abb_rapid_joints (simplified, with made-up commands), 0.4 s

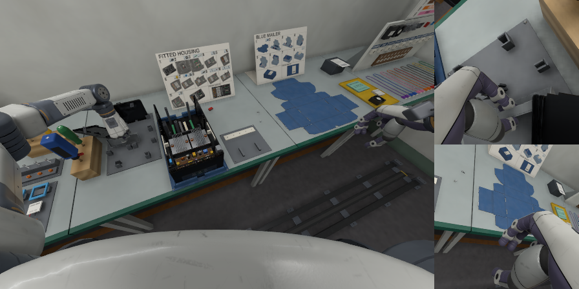R joints 135 108 -114 132 74 -81 30, 390 -429 278, 1 -1 -100, 100 -9 1, 33, tips 15 23 124, 24 71 126, 7 71 125, -10 40 66, -21 39 59. L joints 82 49 -106 55 108 -84 -149, 573 463 48, 31 16 -94, 82 46 35, 3, tips 14 -33 124, 24 -50 126, 7 -53 124, -10 -40 62, -21 -40 56. Torso joints 678. Base. Head 0 54. Camera 123 0 613, 58 0 -81, 0 -100 0
T_ROB_R: MoveAbsJ [135.2,107.8,-113.8,132.2,74.1,-81.1,30.3], v10, fine, tool0;
T_ROB_R: g_MoveTo 33.2;
T_ROB_R: Set_thumb [14.9,22.7,124.5];
T_ROB_R: Set_index [23.9,70.6,125.6];
T_ROB_R: Set_middle [6.6,71.1,125.1];
T_ROB_R: Set_ring [-10.0,39.9,65.7];
T_ROB_R: Set_little [-21.3,39.0,59.1];
T_ROB_L: MoveAbsJ [82.5,49.2,-105.7,54.6,108.1,-83.7,-148.8], v10, fine, tool0;
T_ROB_L: g_MoveTo 3.2;
T_ROB_L: Set_thumb [14.0,-33.5,124.5];
T_ROB_L: Set_index [23.8,-50.1,125.6];
T_ROB_L: Set_middle [6.7,-53.2,124.2];
T_ROB_L: Set_ring [-9.9,-40.5,62.1];
T_ROB_L: Set_little [-20.9,-39.8,56.1];
Set_torso [677.5];
Set_base [0.0,0.0,0.0];
Set_head [0.1,54.4];

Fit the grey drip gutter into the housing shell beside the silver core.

T_ROB_R: Set_thumb [14.9,22.8,124.5];
T_ROB_R: Set_index [23.9,70.5,125.6];
T_ROB_R: Set_middle [6.6,71.0,125.1];
T_ROB_R: Set_ring [-10.1,39.8,65.6];
T_ROB_R: Set_little [-21.0,39.0,59.2];
T_ROB_L: MoveAbsJ [83.8,49.8,-105.1,60.8,107.2,-83.6,-143.1], v80, fine, tool0;
T_ROB_L: g_MoveTo 0.0;
T_ROB_L: Set_thumb [17.7,-48.1,120.5];
T_ROB_L: Set_index [22.7,-46.8,123.5];
T_ROB_L: Set_middle [6.1,-51.0,123.4];
T_ROB_L: Set_ring [-9.8,-41.4,57.5];
T_ROB_L: Set_little [-20.8,-39.6,52.9];
Set_head [0.0,54.3];
